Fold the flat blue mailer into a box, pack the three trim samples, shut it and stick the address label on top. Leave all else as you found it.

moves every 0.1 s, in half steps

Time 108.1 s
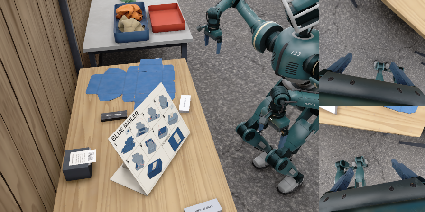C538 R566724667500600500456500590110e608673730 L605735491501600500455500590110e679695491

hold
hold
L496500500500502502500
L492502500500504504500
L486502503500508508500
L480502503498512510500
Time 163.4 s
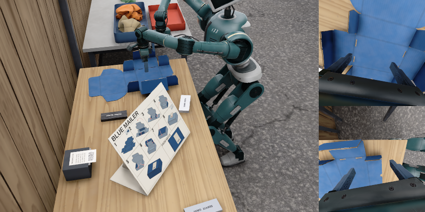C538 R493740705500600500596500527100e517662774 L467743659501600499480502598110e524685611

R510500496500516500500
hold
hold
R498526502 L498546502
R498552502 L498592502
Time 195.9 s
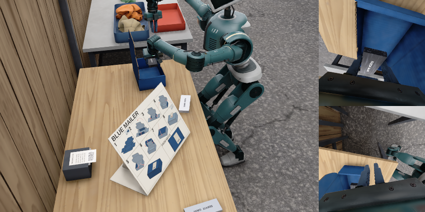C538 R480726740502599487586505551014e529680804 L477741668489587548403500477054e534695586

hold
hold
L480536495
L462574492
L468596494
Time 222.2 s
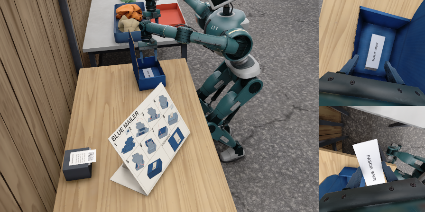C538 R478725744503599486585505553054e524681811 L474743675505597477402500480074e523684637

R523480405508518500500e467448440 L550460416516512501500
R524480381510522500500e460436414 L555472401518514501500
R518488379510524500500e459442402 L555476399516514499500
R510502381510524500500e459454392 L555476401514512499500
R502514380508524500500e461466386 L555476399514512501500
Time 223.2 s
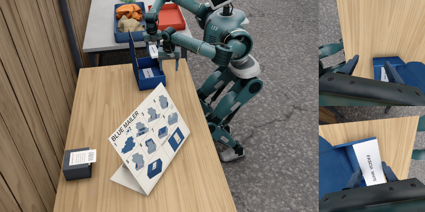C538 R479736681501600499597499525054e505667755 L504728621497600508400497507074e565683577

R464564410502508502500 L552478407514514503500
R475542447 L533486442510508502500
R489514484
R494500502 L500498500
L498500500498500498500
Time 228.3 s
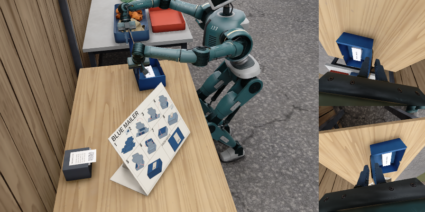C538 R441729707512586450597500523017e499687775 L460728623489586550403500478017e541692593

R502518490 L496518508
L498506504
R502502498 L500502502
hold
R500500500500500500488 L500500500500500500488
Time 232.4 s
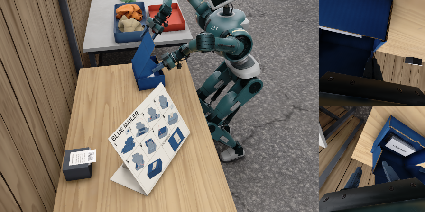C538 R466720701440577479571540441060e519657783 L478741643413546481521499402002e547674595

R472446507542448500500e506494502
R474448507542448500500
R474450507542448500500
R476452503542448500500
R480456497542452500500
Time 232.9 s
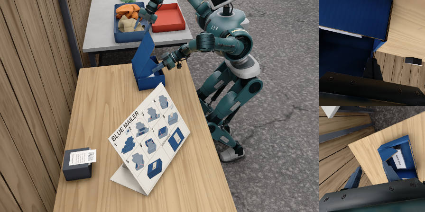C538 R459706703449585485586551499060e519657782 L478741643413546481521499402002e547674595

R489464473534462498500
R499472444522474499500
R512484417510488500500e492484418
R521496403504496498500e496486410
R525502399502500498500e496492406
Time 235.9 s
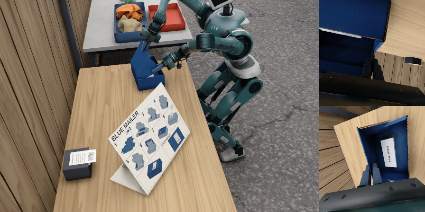C538 R465726673452587489584549520007e511658750 L478741643414547481521498402011e547674595

L500500500504500494500
L506502502503500488500
L516502503505500480500
L532502502506500468500
R500512504500502496514 L546498498508500460500
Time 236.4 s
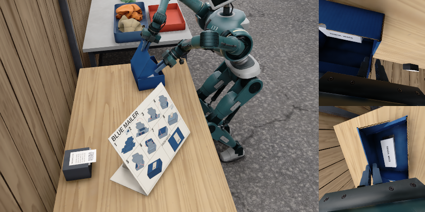C538 R465726673452587489585549520007e511658750 L484741644425564483521499402020e551670593

R516524507 L553492467510500457500e566494451
R533534510500502496521 L551486435508502460500e587514430
R543540510 L543482432502518466500e589524434
R543544512500500502511 L534482448495538472540e577538442
R539546510498500506500 L524484461487556479540
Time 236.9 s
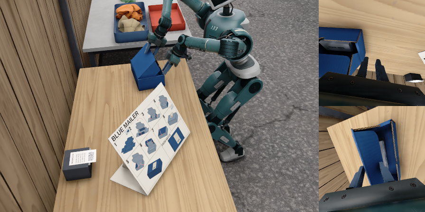C538 R473734675453587489585549520043e512657751 L495737631445583494507497400022e572674578

R532548508498502510505 L521486469483568483540
R526548507497502516500 L519484475483572485540
R522544507497500518500 L519484473483574487540
R518528505500500502500 L521484473483574487500
R516514503503500482511 L523484473481574485500
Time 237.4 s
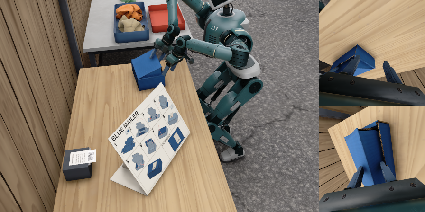C538 R481745677445583487580556519053e514655746 L501732623462592514437486423071e583682572

R516506503506500466500 L521486473481574485500e502500500
R516506503510500455508 L521486471483576485500
R518514503510498451500 L523484471483576485500
R516524503510498451500 L523484469483574485500
R510528502510498455500 L521482469483574487500
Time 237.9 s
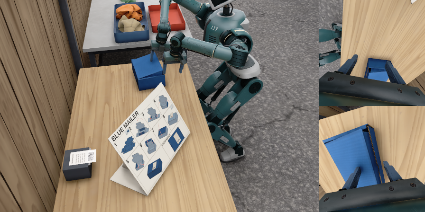C538 R485748678482598496596519522066e507664751 L507727615488598518402490485080e581682572

R504528500508500462500e473544487 L521484469483568487500e482486509
R500528500505500474500 L513490481490542490500e488484509
R500528500503500484500 L504496494496516496500e494492504
R500520500502500492500
hold
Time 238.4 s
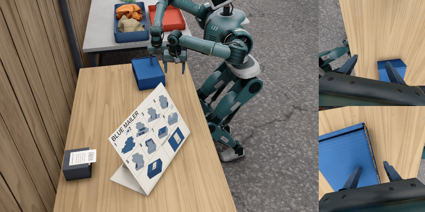C538 R486752678499600499597501522065e502672749 L510725612497599514401495512080e579680573

hold
hold
hold
L496502498
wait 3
R490474504500504496500 L517502525
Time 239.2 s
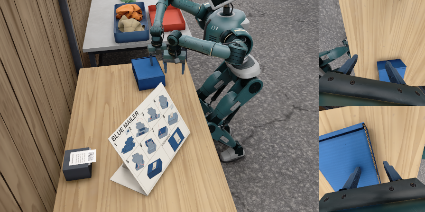C538 R486752678498600499597502522065e502672749 L509726611497599514401495512080e579680573

R479440511494514494475 L536502548
R461438518484532495500 L547498558
R445462525476548495500 L545498554
R433478529472558495500 L526500533
R431480531472560495500 L509500512
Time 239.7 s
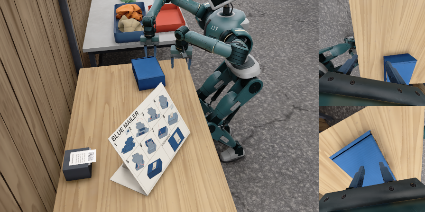C538 R474741683500599483599498488040e503671762 L519726624497599513401495512080e581680573

R431480531472558495500
R429480531472558497500e508504552
R428480533472558497500e510502546
R428480533472558495500e508506542
R428482535472558495500e508506538
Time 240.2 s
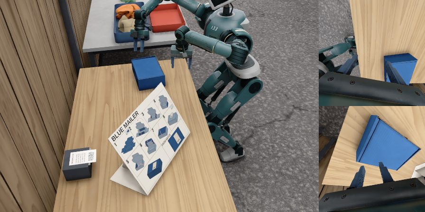C538 R456736691489592463581486443040e505673775 L519726624497599514401496512080e581680573

R428482533472558497500 L500502500
R430482533472558497500
R432486533472558495500
R432488535472558495500e503512522
R434488533472558495500e501512518
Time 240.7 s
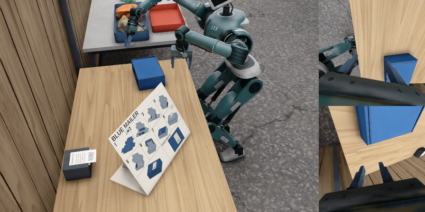C538 R435731701466580451535462414040e506675782 L519726624497599514401496512080e581680573

R439492531470554493500e499516516
R443492529465550490500e497522516
R447494527459544484500
R453494520453538480500
R457494518449534480500
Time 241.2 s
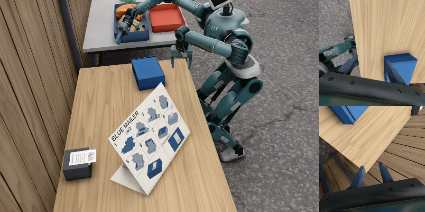C538 R419729709452567443490432428040e505682787 L519726624497599514401496512080e581680573

R459494520449534480500
R459496520449534478500
R459498518449532478500
R459500520449532480500
R461500522449534480500
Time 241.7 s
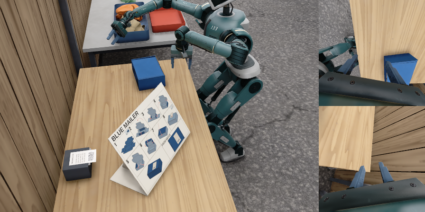C538 R408728714443547432457413476040e504693791 L519726624497599514401496512080e581680573

R463500520449534480500
R465500520451532480500
R477502513469520487500
hold
hold
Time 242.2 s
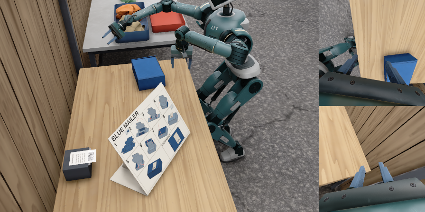C538 R401729718434533433444418515040e503699792 L519726624497599514401496512080e581680573

hold
hold
hold
hold
L500498502
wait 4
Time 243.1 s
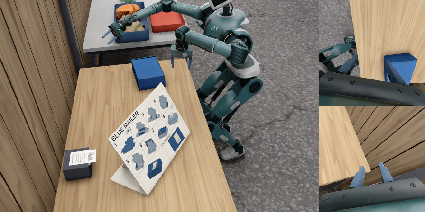C538 R401729718434533433444418515040e503699792 L519726624497599514401496512080e581680573

B501502501
B503506503
B505509505
B506512507
B507515508
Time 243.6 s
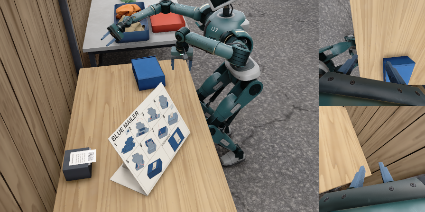C538 R400729710435533432444418514040e501699787 L519725618497599513401496510080e582680569

B509518509
B510521511
B511523513
B512525513
B513527514
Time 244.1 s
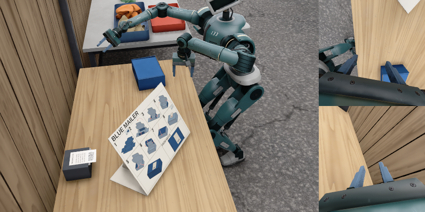C538 R397729690438533429444418512040e495699770 L520726603496599513400496506080e585680556

B514530515
B514532517
B515534517
B516535518
B517536519
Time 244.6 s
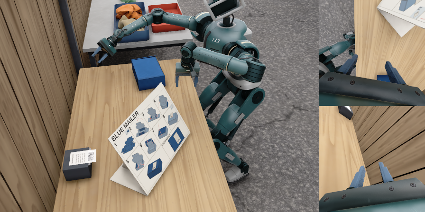C538 R394729654443533425443418508040e487699744 L524726577495599513400496499080e591680536

B517537520
B518538520
B518539520
B518540521
B518540521
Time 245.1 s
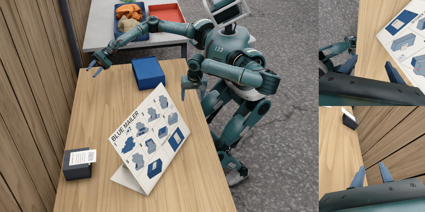C538 R394729620448533421443418503040e480699712 L529726551495599513400496492080e600680513

B518539521
L500500500 B518539520
B518539520
B518538520
B517536519
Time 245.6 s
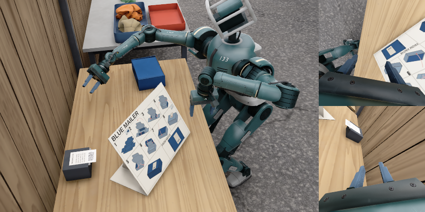C538 R397729581454533417442418499040e475699680 L536726523494599512401496484080e610680491

B516535519
B516534518
B515533517
B514531516
B513528515
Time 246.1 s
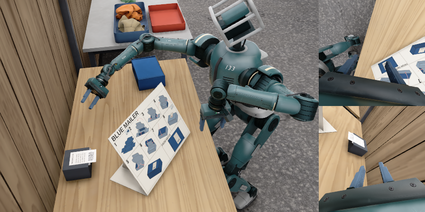C538 R403729545461533414443418495040e473699652 L546726498493599512403496477080e621680472

B513525513
B511523512
L500500500 B510521511
B509519510
B508516508
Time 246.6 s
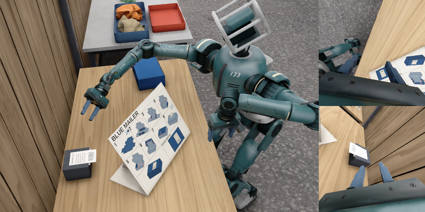C538 R407729524464533413443418492040e473699633 L552726483492599512404496473080e628680460

B506513507
B504510505
B503506504
B502503502
hold
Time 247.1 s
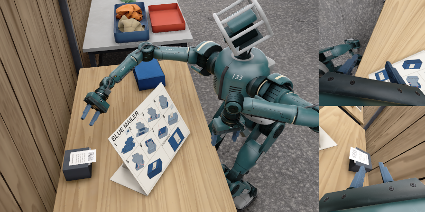C538 R408729517466533412443418491040e473699626 L554726478492599511404496471080e631680456

hold
hold
hold
R532486462
R566476425
R580492410
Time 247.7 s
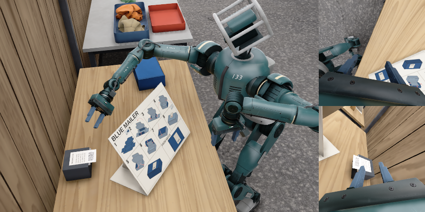C538 R418725507466533412443418492040e473693622 L554726478492599511404496472080e631680456

R568518421500502500500
R540520454
R513506485
R502500500
hold
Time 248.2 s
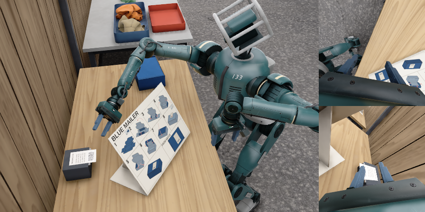C538 R425728499465533412443418492040e475687613 L554726478492599511404496472080e631680456

R500506498
R498536496
R496570492500498500500
R494588490
R491584488500498502500
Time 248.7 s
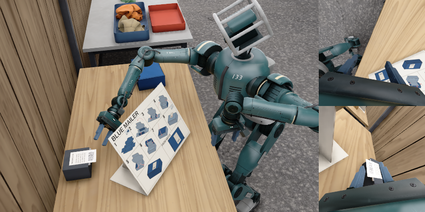C538 R424743497466533412443418491040e473698611 L554726478492599511404496472080e631680456

R485562479
R475540469500498500500
R468520463
R468508467500500500484
R481496479
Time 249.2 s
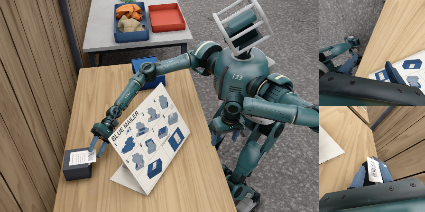C538 R418752489467533411443418491040e475716601 L554726478492599511404496472080e631680456

R494490492500500500470
R500484500
R496482502500502502478
R496490500
R500496500500500500500
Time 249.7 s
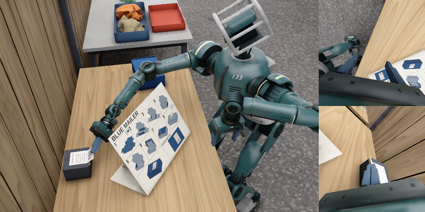C538 R417749488467533412444418491000e475714600 L554726478492599511404496472080e631680456

hold
hold
hold
hold
R506460504500500496500 L495470526
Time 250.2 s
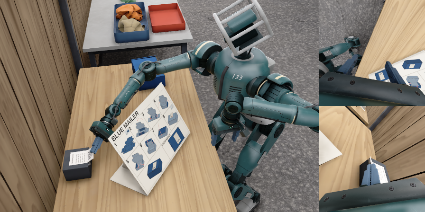C538 R417748488467533412443418491000e475713600 L554725479492599512404496471080e631680456

R510420510500500494500 L492440552
R515396521500500494500 L491426566
R521398525 L491434561
R519390523500500502500 L494460536
R515392515500500506500
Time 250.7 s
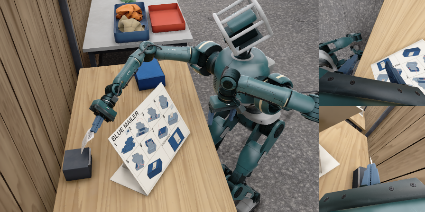C538 R422719494467533412442419491000e475689607 L552710492492599511404496472080e625670459

R508432508
R502478500500500502500
hold
R500500500 L500500500
hold
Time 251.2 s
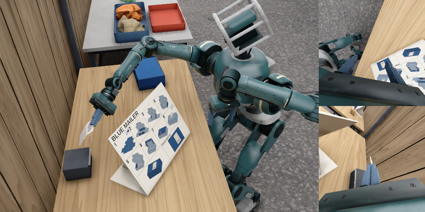C538 R422713494467533412443418491000e477683609 L552710492492599511404496471080e625670459

hold
hold
B499499494
B496499484
B493499472
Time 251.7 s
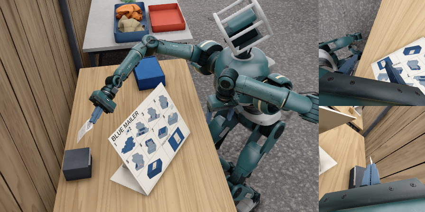C538 R420713500464533413443418493000e478683612 L550710494492599512403496475080e623670459

B491498461
B489497451
B487497443
B486497435
B484496429
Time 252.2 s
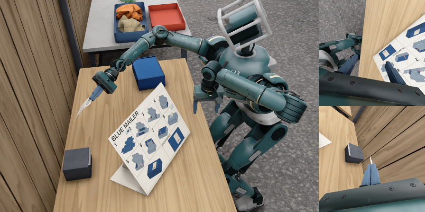C538 R412713544446533422443418505000e491683638 L537710510495599513400496495080e603670460

B483496425
B483496424
B483497423
B483497424
B483497426
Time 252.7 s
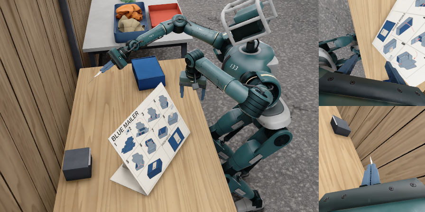C538 R415713598428533439446418520000e518683672 L527710534499599514402496522080e575670469

B484496431
B486496438
B488497446
B490498454
B492498464
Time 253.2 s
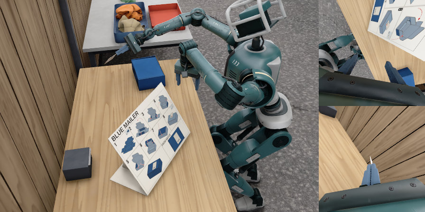C538 R430713646415533458452418532000e546683692 L524710557502599514410496544080e556670482

B494499476
B497499488
hold
hold
hold
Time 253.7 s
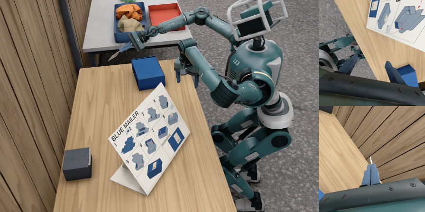C538 R433713652414533461453418533000e552683696 L524710560502599513412496547080e552670485

hold
hold
hold
R543506518500476496500e529542553
R588510536502450494500e554576590
R607512551500436496500
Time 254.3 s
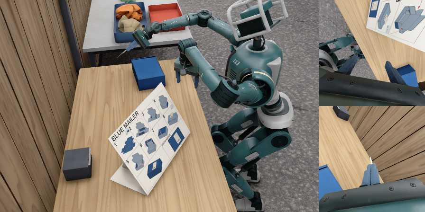C538 R445715658426536443444420521000e558691705 L524710560502599514412496547080e552670485

R608514545500432496500
R608520547500436498500
R608524549498442498500
R607538551498448498500
R602552549498456500500
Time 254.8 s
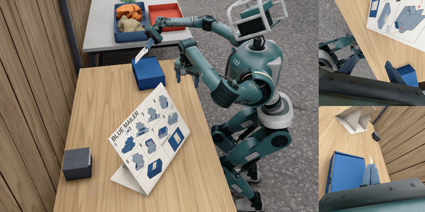C538 R473722671466536413439421491000e567703715 L524710560502599514412496547080e552670485

R570540535498470500500
R529516515
hold
hold
hold
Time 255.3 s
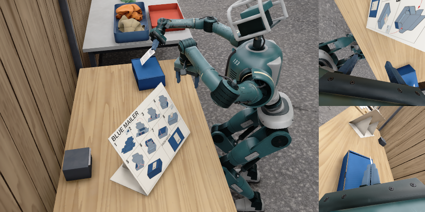C538 R480726675474535410440421486000e569706717 L524710560502599514412496547080e552670485

hold
hold
R500500498
hold
hold
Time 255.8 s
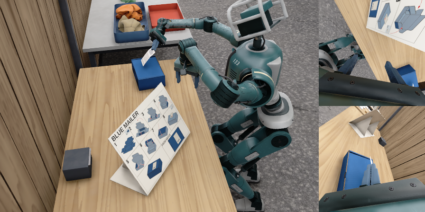C538 R480726674474536410440421486000e569706717 L524710560502599514412496547080e552670485

hold
R486528493
R477556487500502500500
R492568492
R512566503
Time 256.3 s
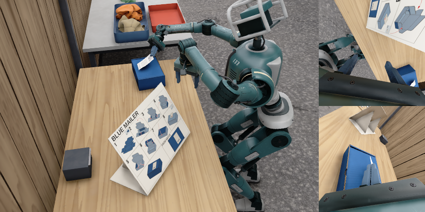C538 R478737673474535410440421486000e567710715 L523710560502599514412496547080e552670485

R522560507
R520550505
R512528501
R504510500500500498514
R502500500
